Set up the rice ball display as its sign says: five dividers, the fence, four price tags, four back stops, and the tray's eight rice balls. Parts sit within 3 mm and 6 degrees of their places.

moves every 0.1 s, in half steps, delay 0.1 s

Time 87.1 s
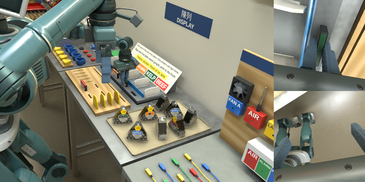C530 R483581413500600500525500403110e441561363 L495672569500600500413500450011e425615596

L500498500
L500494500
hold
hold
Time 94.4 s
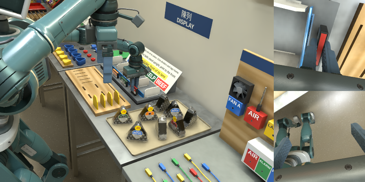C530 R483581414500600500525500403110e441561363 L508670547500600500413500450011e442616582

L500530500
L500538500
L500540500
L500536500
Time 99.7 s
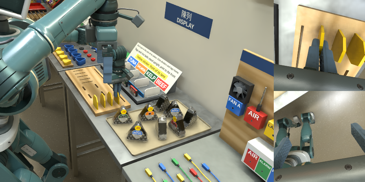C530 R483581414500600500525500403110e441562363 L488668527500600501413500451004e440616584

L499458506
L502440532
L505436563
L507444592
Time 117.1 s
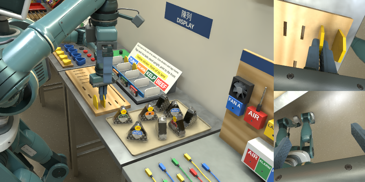C530 R483581414500600500525500403110e441562363 L472668518500600501413500451004e439618584

L505456506
L524442532
L545440562
L562446586
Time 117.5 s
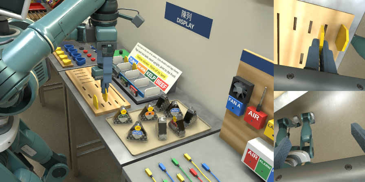C530 R483581414500600500525500403110e441562363 L477657524500600501413500451004e437612587

L572458599
L576468603e484476515
L577474605e493474508
L578482606
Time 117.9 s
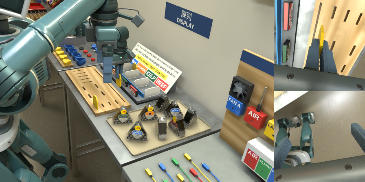C530 R483581414500600500525500403110e441561363 L492649545499600500413499451004e434607591

L580488608
L580494608
L578504606
L574516597
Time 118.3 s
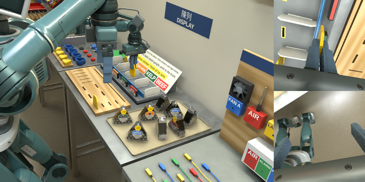C530 R483581414500600499525500403110e441561363 L509647568499600499413499451004e438605587

L567524590
L554540570
L536554548
L521558526
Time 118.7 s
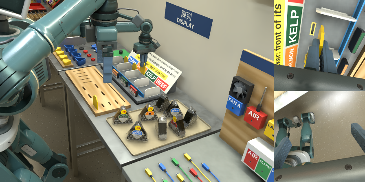C530 R483581414500600499525500403110e441561363 L520655583499600499413499451004e446606578

L509546511
L503530500
hold
hold
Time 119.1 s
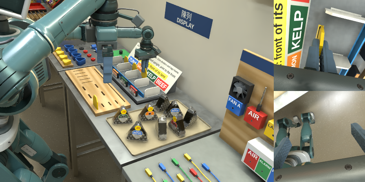C530 R483581414500600500525500403110e441561363 L521662584500600500413500451004e447609576

hold
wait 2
L500504500
L500510500
L500514500
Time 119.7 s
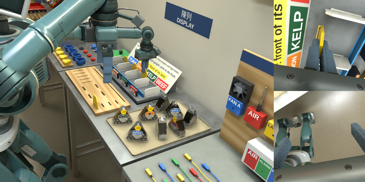C530 R483581414500600500525500403110e441561363 L521662584500600500413500451004e447609576

L500514500
L500514500
L500514500
L500512500
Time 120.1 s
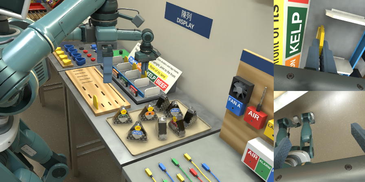C530 R483581414500600500525500403110e441561363 L521666584500600500413500451004e447611576

L500508500
L500504500
hold
hold
L500504500500500500514
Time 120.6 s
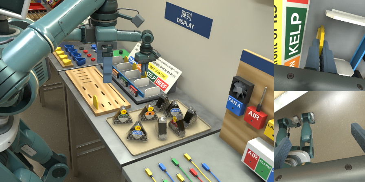C530 R483581414500600500525500403110e441561363 L521666584500600500413500451004e447611576

hold
hold
hold
L500488500
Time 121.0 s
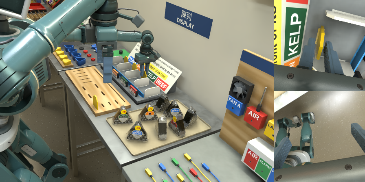C530 R483581414500600500525500403110e441562363 L521667584500600500413500451018e447612576

L500470500
L497452497e499472508
L494442492e493468513
L480446475e478476530
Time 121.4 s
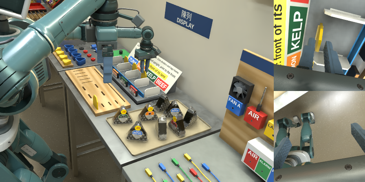C530 R483581414500600500525500403110e441561363 L521658584500600500413500451018e446607578

L460464447
L441480427
L430490413
L423496405
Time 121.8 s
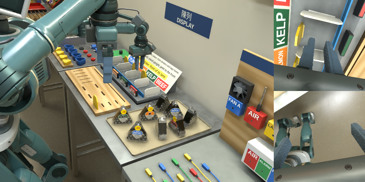C530 R483581414500600500525500403110e441561363 L510652570500600501413501451018e437607588

L421500402
L422502401e478506518
L422504401e488504510
L422506401e497506503
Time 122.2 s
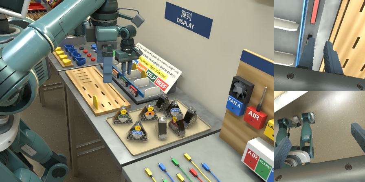C530 R483581414500600500525500403110e441561363 L493653549501600501413501451018e432608592

L422510401e505508496
L422510401
L422512401
L426512405
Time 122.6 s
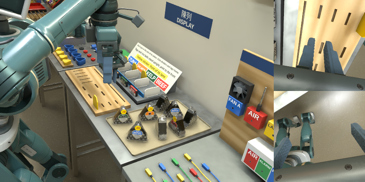C530 R483581414500600499525500403110e441562363 L477655529501600501413501451018e435610590

L435514416
L448516432
L465514454
L479510474
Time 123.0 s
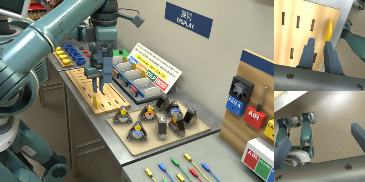C530 R483581414500600499525500403110e441561363 L465658514500600501413501451018e440613584

L491506489
hold
hold
L500514500
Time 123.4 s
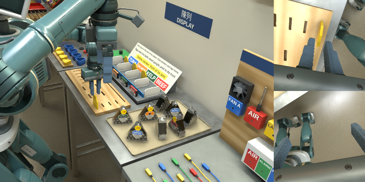C530 R483581414500600499525500403110e441562363 L464659513500600501413501451018e441614583

L500528500
L501534502
L503534500
L500528500
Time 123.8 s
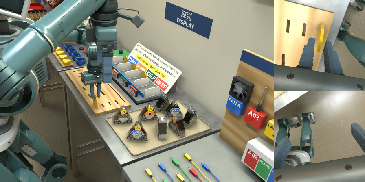C530 R483581414500600500525500403110e441562363 L464666514500600501413501451018e440617584

L500518500
L500508500
hold
hold
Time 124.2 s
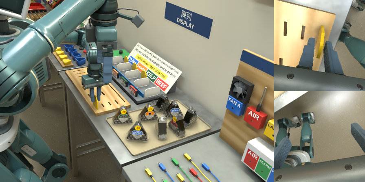C530 R483581414500600500525500403110e441562363 L464668513500600501413501451018e439618584

L500500500500500500482
hold
hold
hold
hold
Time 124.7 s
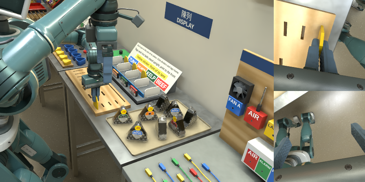C530 R483581414500600500525500403110e441562363 L464668513500600501413501451004e439618584

hold
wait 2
L500480500
L500462500
L500456500
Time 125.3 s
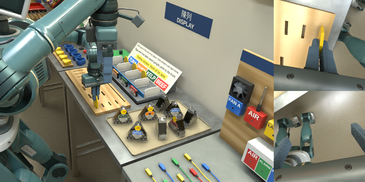C530 R483581414500600499525500403110e441562363 L464664514500600501413500451004e440617584

L500464500
L500480500
L499494498
hold
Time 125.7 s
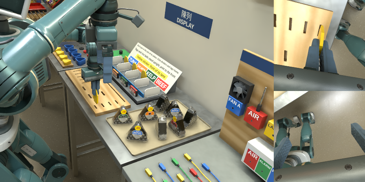C530 R483581414500600499525500403110e441562363 L464659513500600501413501451004e440614583

L500500500
B500500499
B502498492
B505494480
B509489464
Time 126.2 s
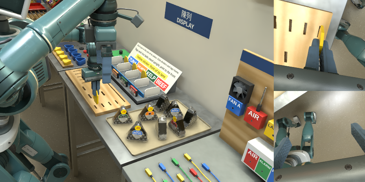C530 R483581411500600499523499403110e439561361 L466659511500600501412501453004e444614581

B512484451
B514481440
B516479432
B517478427
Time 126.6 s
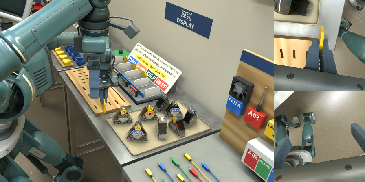C530 R478581389500600500506500400110e426562347 L479659490500600501405500468004e469614564

B517477426
B516477428
B515479432
B514482440
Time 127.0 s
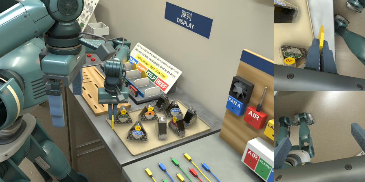C530 R467581363500600500485500401110e407562334 L489659462500600501401500489004e495614536

B511485452
B508489465
B505494480
hold
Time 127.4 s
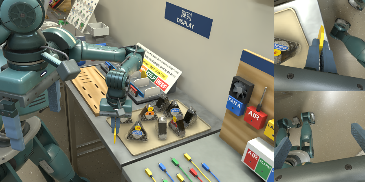C530 R459581350500600500474500404110e396562328 L492659446501600501400501500004e506614519

hold
hold
hold
hold
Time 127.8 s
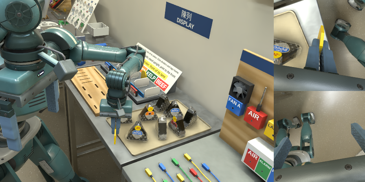C530 R459581351500600500474500403110e397562328 L492659447501600501400501500004e506614519

hold
hold
L502482509
L509462524500498500500
L523450554500492500500
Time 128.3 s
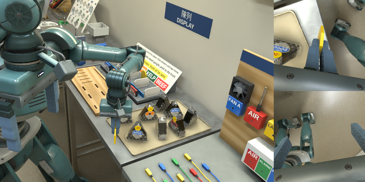C530 R459581351500600500474500403110e397562328 L492656448501600501400501500004e506612521

L535450585500488500500
L543458607500486500500
L545468616500486500500
L546476620501484502500
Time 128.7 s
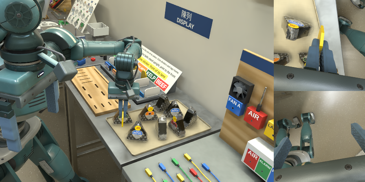C530 R459581351500600500474500403110e397562328 L500647466500600500400500492004e497608543

L546482620503484500500
L548488620502484499500
L548492620502486499500
L547496622500484500500
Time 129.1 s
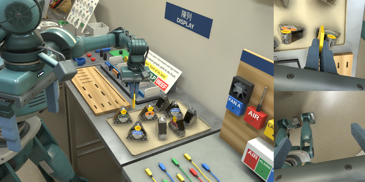C530 R459581351500600500474500403110e397562328 L509643492500600500402500480004e482607562

L547498622500484500500
L550502622502484499500
L550504622502484499500
L548508620502484499500
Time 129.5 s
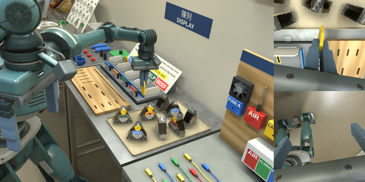C530 R459581351500600500474500403110e397562328 L520643518500600500405500469004e468605572

L547514619502486499500
L547520619502486499500
L547526616500484500500
L541536605501486502500
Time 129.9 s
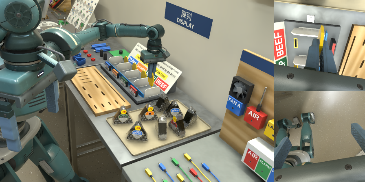C530 R459581351500600500474500403110e397562328 L530646543500600499409500459004e462605574

L535546585503490500500
L523550551502494499500
L511550520
L504544505
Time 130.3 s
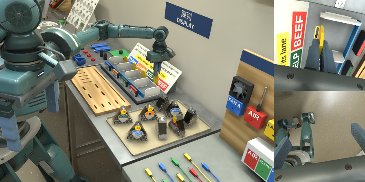C530 R459581351500600500474500403110e397562328 L536657559500600499412499453004e463606574

L502534499
L500520497
hold
hold
